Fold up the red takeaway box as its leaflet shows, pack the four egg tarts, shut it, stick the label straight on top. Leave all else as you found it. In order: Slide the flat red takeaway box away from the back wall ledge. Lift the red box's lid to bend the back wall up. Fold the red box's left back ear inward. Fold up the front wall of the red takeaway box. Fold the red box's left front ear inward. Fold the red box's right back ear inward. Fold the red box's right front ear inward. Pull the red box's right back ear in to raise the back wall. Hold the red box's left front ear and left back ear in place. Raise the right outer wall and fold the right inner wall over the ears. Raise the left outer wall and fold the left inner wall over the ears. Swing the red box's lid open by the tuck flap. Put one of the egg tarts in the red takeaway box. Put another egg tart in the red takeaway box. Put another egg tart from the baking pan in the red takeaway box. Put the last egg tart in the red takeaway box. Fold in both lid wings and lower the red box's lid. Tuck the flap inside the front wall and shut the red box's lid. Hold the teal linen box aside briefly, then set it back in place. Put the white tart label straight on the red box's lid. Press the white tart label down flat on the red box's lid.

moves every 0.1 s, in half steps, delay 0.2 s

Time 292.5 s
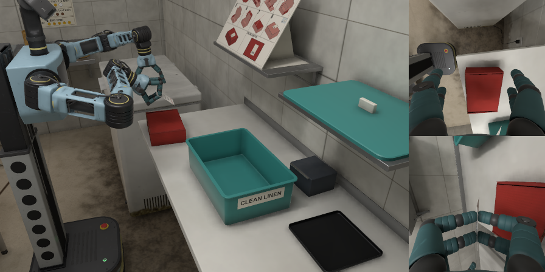C529 R453635585579558520444582486000t519495608i519507608m481506608r481494607e430614502 L433637633507600502597493524112t519566631i519434631m481434631r481566631e374601680

R491588551 L576546469
R489588553 L578548468
R488576547 L580548468
R491560537 L578548470
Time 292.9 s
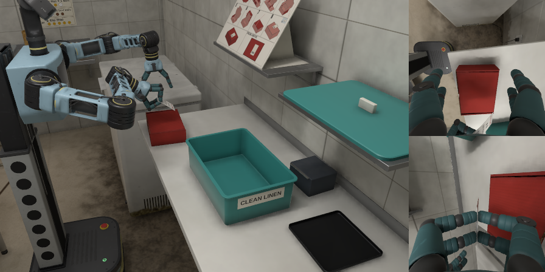C529 R452647592579558520444582486000t519495608i519507608m481506608r481494607e429619509 L443643629506600502597494524112t519566631i519434631m481434631r481566631e381603673

R492540523 L566540473
R495524513 L553532478
L535522484
L519512490
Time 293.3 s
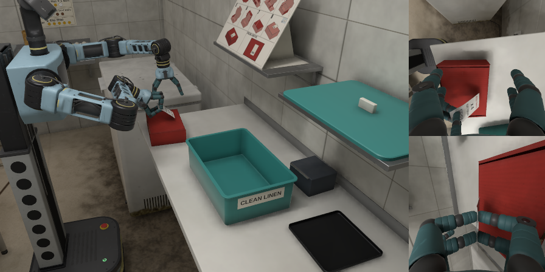C529 R451657598579557520444582486000t519495608i519507608m481506608r481494607e428623514 L455650625506600502597494524112t519566631i519434631m481434631r481566631e388605664

Rt500503497i500495497r500506495
hold
L500500498
hold
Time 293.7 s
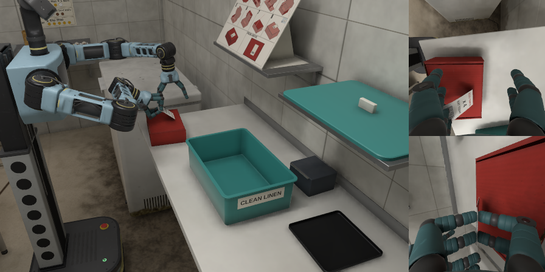C529 R451657599579558520444582486000t519494608i519506608m481506608r481494607e428623514 L459653624506600502597493524112t519566631i519434631m481434631r481566631e390605661

hold
L498498500
hold
R500500498500502500500
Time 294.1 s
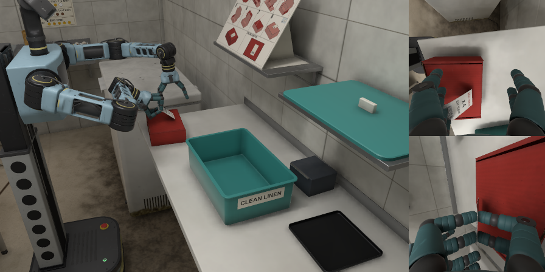C529 R451657599579558520444582486000t519494608i519506608m481506608r481494607e428623514 L459653624507600502597493524112t519566631i519434631m481434631r481566631e390605661

R504502499
R504508499498502500500
R500516498
R494524499496502507500
R486530497496500516500
R483530496494500523500
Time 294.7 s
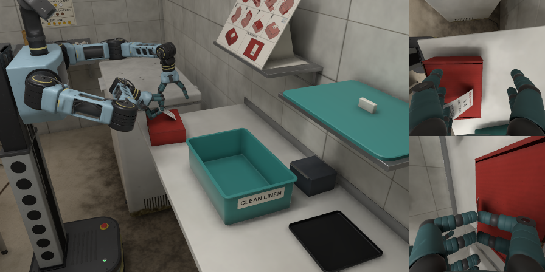C529 R452659598579558519444582485000t519494608i519506608m481506608r481494607e428624514 L459653624507600502597493524112t519566631i519434631m481434631r481566631e390605661

R481530493492500531500
R485528494491500535500
R488524497491500535500r500505496
R492516498496500526500
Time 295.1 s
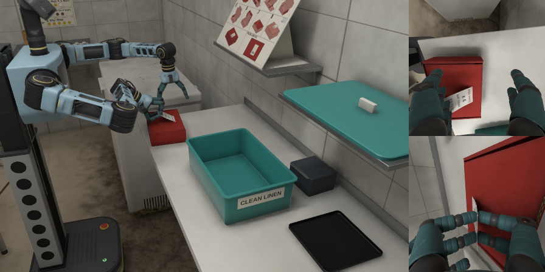C529 R449664598571568517434573483000t519494608i519506608m481506608r481494607e427626514 L459653624507600502597493524112t519566631i519434631m481434631r481566631e390605661

hold
hold
R496500499500500502500
hold
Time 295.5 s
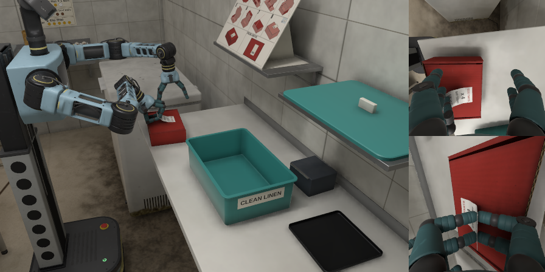C529 R448667598562577515425564481000t519494608i519506608m481506608r481494607e427626514 L459653624507600502597493524112t519566631i519434631m481434631r481566631e390605661

hold
L526506494501500494500
L553512486503500488500
L578522468504500484500
L585528447504500483500
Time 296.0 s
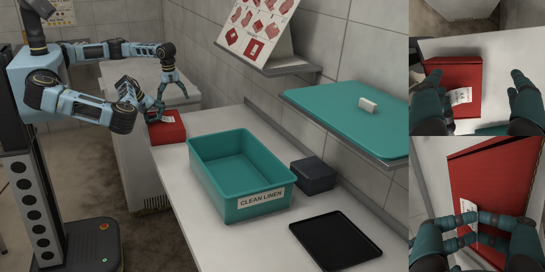C529 R448667598561578514425563481000t519494608i519506608m481506608r481494607e427626514 L461653624508600502597492524112t519566631i519434631m481434631r481566631e391605659

L571534423
L547536409502500490500
L525538418
L510540436
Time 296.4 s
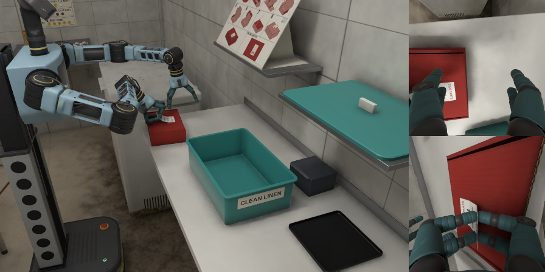C529 R448667598561578514425563481000t519494608i519506608m481506608r481494607e427626514 L474658616514599504596485524112t519566631i519434631m481434631r481566631e397606644

L503538462
L500534482
L500522494
hold
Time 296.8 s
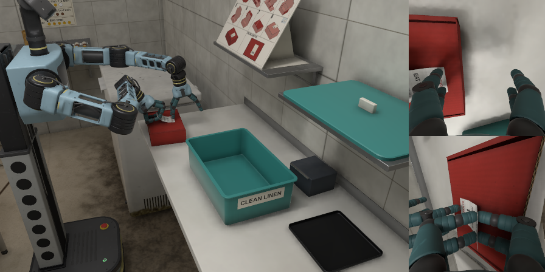C529 R448667597561578514425563481000t519494608i519506608m481506608r481494607e427626514 L476664606516599504596483524112t519566631i519434631m481434631r481566631e398609637

L498498500500498502500
L496486499499498506500
L484484496497500512500i500501500
L473486493496500516500
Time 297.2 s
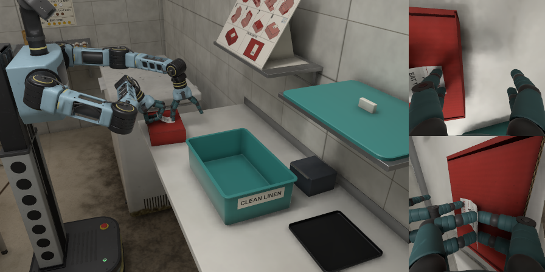C529 R448667598561578514425563481000t519494608i519506608m481506608r481494607e427626514 L476665606515599504596485525112t519566631i519433631m481433631r481566631e398609635

L469500492496500517500
L472512495496500516500
L482522498
L490526498
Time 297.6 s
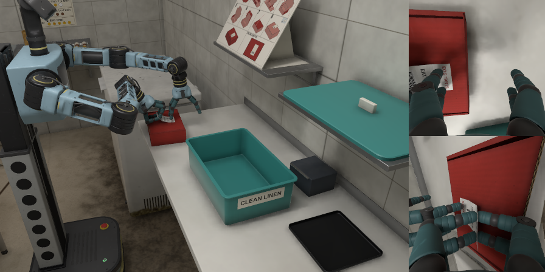C529 R448667597561578514425563481000t519494608i519506608m481506608r481494607e427626514 L473664605507600502597493525112t519566631i519434631m481434631r481566631e399608634

L498526501
L500522502
L500518502
Li500501501
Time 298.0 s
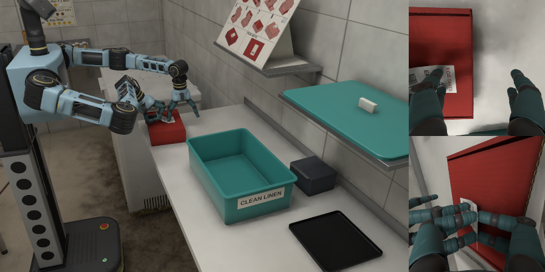C529 R448667597561578514425563481000t519494608i519506608m481506608r481494607e427626514 L472667604503600501597497525112t519566631i519433630m481433631r481566631e399609632

Lm500502501
hold
Li500502501m500503501
hold
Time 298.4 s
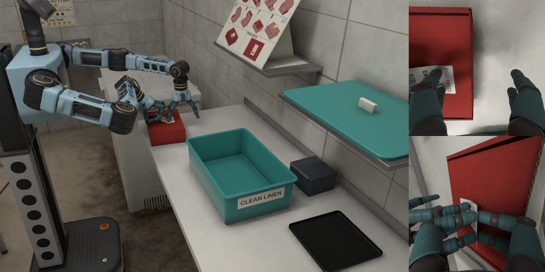C529 R448667597561578514425563481000t519494608i519506608m481506608r481494607e427626514 L472668604501600500597499525112t519566631i519433630m481433630r481566631e399609630

Rt500503498i500497498m500496497r500504497 Li500503501m500503501
Rt500501499i500499499m500499499r500501499
Rt500499500i500501500m500501500r500499500
Rt500497500i500503500m500503500r500497500 Li500503502m500503502
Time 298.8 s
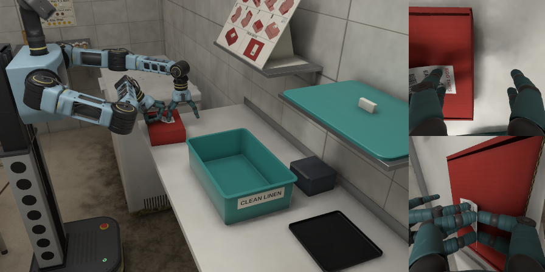C529 R448667597561578514425563481000t519494608i519506608m481506608r481493607e427626514 L472668604501600500597499525112t519566631i519433631m481433630r481566631e399609629

Rt500495500i500505500m500505500r500495500
Rt500491500i500509500m500510500r500492500
Ri500507501m500509500r500494501
Rt500496501m500508499r500496501
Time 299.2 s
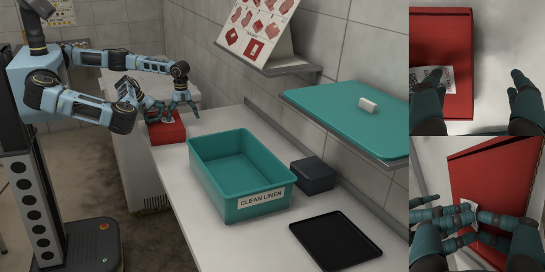C529 R448667597561578514425563481004t519490608i519510608m481510609r481490608e427626514 L472668604501600500597499525112t519566631i519433631m481433631r481566631e399609629

Rr500498501 Lm500504501
hold
Rm500500499
Rm500499499 Li500504501
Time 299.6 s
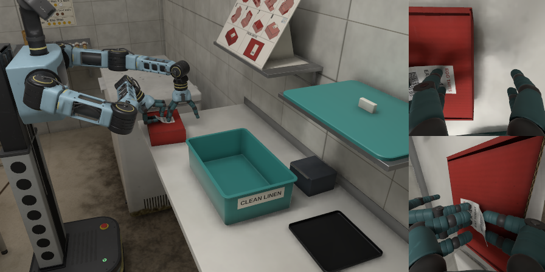C529 R448667597561578514425563481016t519484609i519516609m481520609r481485609e427626514 L472668604501600500597499525112t519566631i519433631m481433631r481566631e399609630

Rm500498499
Rm500497499 Lm500504502
Rm500497499 Li500504502
Rm500497499
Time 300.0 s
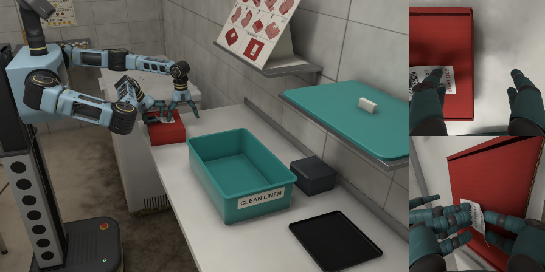C529 R448667597561578514425563481016t519484609i519516609m481519609r481485609e427626514 L472668604501600500597499525112t519566631i519433631m481433631r481566631e399609630

R496498499m500497499 Li500505502
R494500499 Lm500505502
R490500498
R484500498 Li500505502
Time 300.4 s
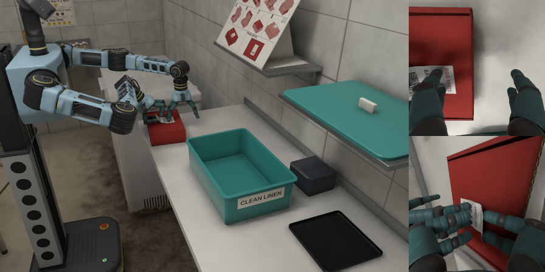C529 R448667597561578514425563481016t519484609i519516609m481517609r481485609e427626514 L472668604501600500597499525112t519566631i519433631m481433631r481566631e399609630

R478498497
R472498495m500498499
R465498493m500499500 Li500506502m500506502
R463500493m500501500
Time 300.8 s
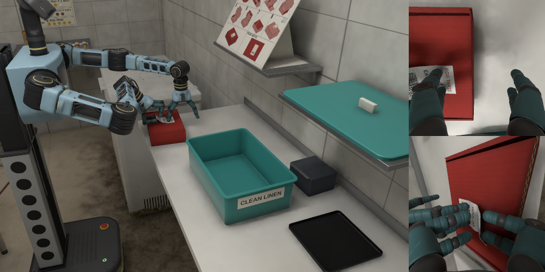C529 R446667597561578515425563481016t519484609i519516609m481516609r481484609e427626514 L472668604501600500597499525112t519566631i519433631m481433631r481566631e399609630

R470500495m500501501 Li500506502
hold
hold
hold
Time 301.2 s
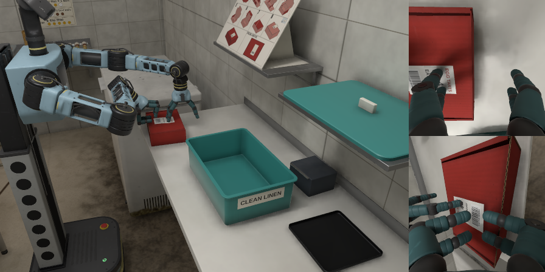C529 R441667596562577515425563481016t519484609i519516609m481516609r481484609e427627514 L472668604501600500597499525112t519566631i519434631m481434631r481566631e399609630

Lm500506502
hold
Li500506503
hold
hold
R501500502
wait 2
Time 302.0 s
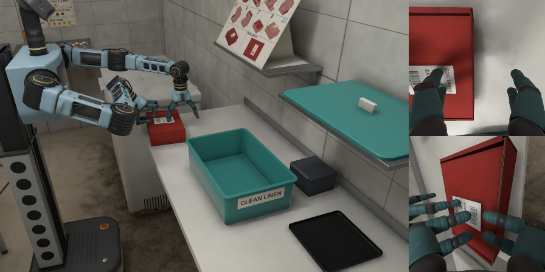C529 R440667596561578515425563481016t519484609i519516609m481516609r481484609e427627514 L472668604501600500597499525112t519566631i519434631m481434631r481566631e399609630

R500500500 Li500507502
hold
Lm500506503
hold
R489494493t500490502i500510502m500510502r500489502 L504502501
R473484477t500487504i500513504m500513504r500487504 L504488501
R456470454500500502500m500511503 L494476499502500492500m500506502
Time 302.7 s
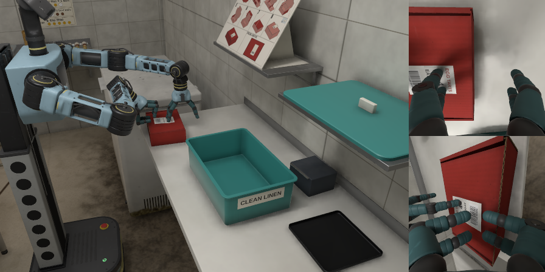C529 R440667596561578515425563481016t519484609i519516609m481516609r481484609e427627514 L472668604501600500597499525112t519566631i519434631m481434631r481566631e399609630

R441456432 L473470493503500488500
R447450408500500508500 L457476489i500501500m500502500
R468450389501500519500 L453492490502500492500i500496498m500497498
R494454375503498528500 L465510493i500495498m500495498
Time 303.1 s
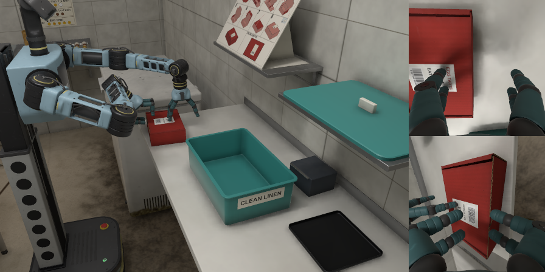C529 R434663588561578515424562481041t519472613i519528613m481528613r481472613e427626508 L471665604504600501597495525110t519566631i519440633m481439633r481566631e398609638

R512458367504498532500 L483524496
R522460361505498536500 L494524499i500497499
R525460360505498538500 L498516500
R522460371503498536500 L496502501i500499500
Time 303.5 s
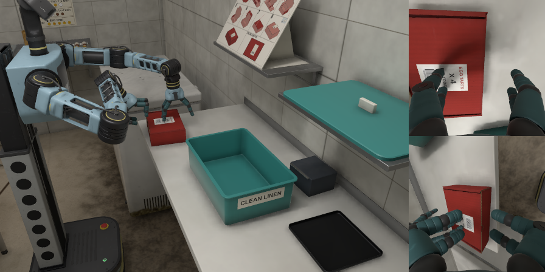C529 R433656570549585517417552481041t519471613i519529613m481528613r481472613e422621484 L466666603507600502597493525112t519566631i519435631m481435631r481566631e397611642

R519466391505498528500 L494490500
R513474421503498519500 L486480499
R507482454 L476476496i500499500
R501490480501500504500 L468482494
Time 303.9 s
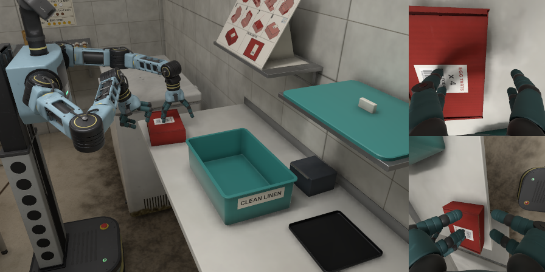C529 R436650550533592520409536481041t519471613i519529613m481528613r481472613e409613463 L466666603506600502597494525112t519566631i519434631m481434631r481566631e397610643

L464496495
L470512495
L482524498
L492524500
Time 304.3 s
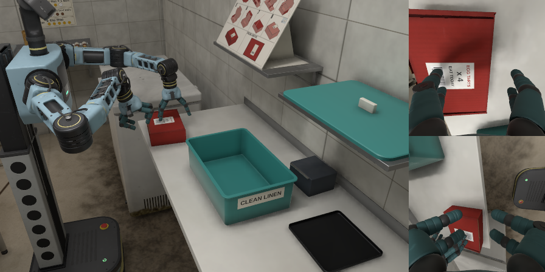C529 R437649546530593521408534481041t519471613i519529613m481528613r481472613e407611461 L461664602507600502597493525112t519566631i519433631m481434631r481566631e396610647

L496516501
Li500501500
hold
L498506501
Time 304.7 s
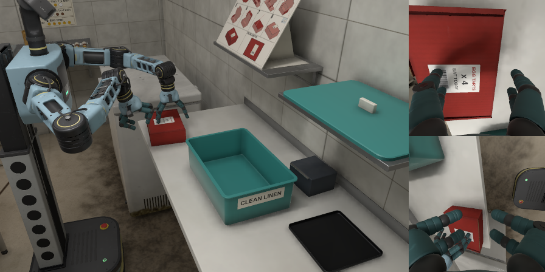C529 R437649546530593521408534481041t519471613i519529613m481528613r481472613e407611460 L460667601507600502597493525112t519566631i519433631m481434631r481566631e396612647

hold
hold
hold
hold
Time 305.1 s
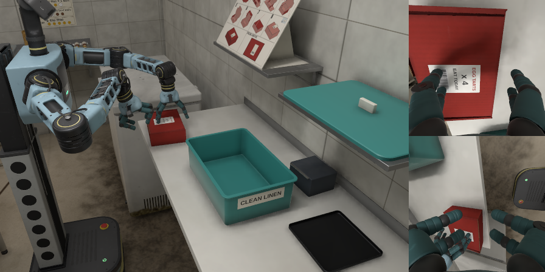C529 R437649546530593521408534481041t519471613i519529613m481528613r481472613e407611461 L460667601506600501597494525112t519566631i519433631m481434631r481566631e396612647

hold
Li500502501
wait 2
L498480501
L494456507
L481442528500500494500
L464440553496500493500i500499500
R495498503 L449446580494500490500
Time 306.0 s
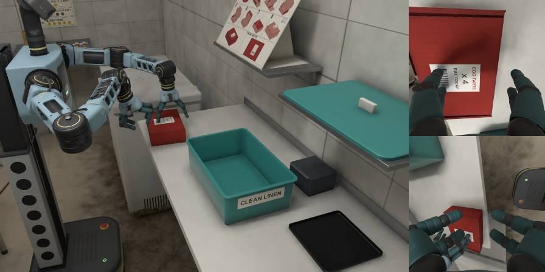C529 R437649546530593521408534481041t519471613i519529613m481528613r481472613e407611461 L460664601506600502597493525112t519566631i519435631m481434631r481566631e395610649

L441450597492500490500
L437452604490500489500
L434454607490500491500
L432456607490500491500
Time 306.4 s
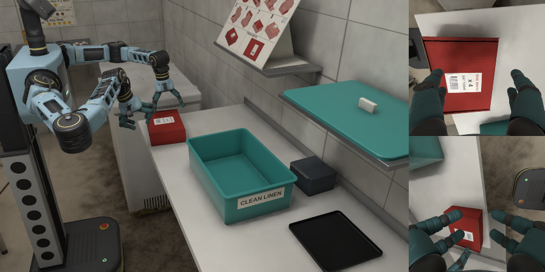C529 R437649546530593521408534481041t519471613i519529613m481528613r481472613e407611461 L453655613512599499596489525112t519566631i519434631m481434631r481566631e387608666

L433458605492500492500
L440462592492500492500
L450468576493500494500
L467480550
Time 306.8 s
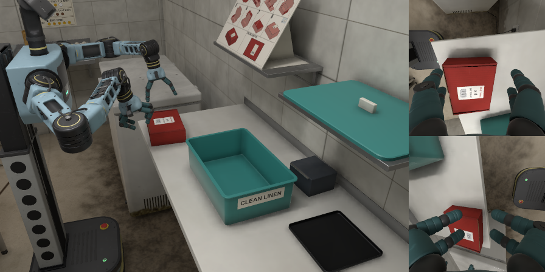C529 R437649546530593521408534481041t519471613i519529613m481528613r481472613e407611461 L443649629518598493595485526112t519566631i519434631m481434631r481566631e372607681

hold
L493496511500500500500
hold
hold
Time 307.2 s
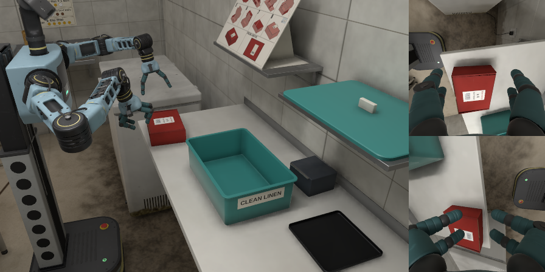C529 R437649546530593521408534481041t519471613i519529613m481528613r481472613e407611461 L438645637520598491595483526112t519566631i519434631m481434631r481566631e366607685

hold
hold
hold
hold
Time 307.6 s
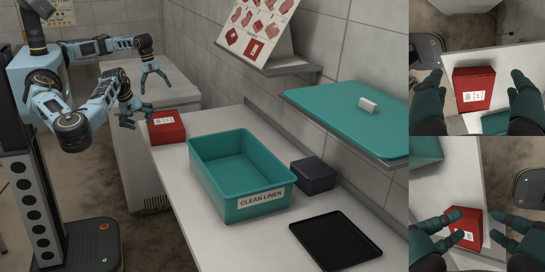C529 R437649546530593521408534481041t519471613i519529613m481528613r481472613e407611461 L438645637520598491595483526112t519566631i519434631m481434631r481566631e366607685

hold
hold
hold
hold
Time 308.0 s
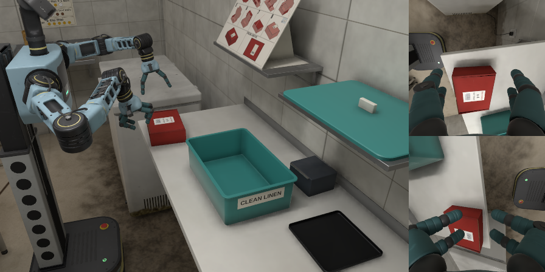C529 R437649546530593521408534481041t519471613i519529613m481528613r481472613e407611461 L438645637520598491595483526112t519566631i519434631m481434631r481566631e366607685

done
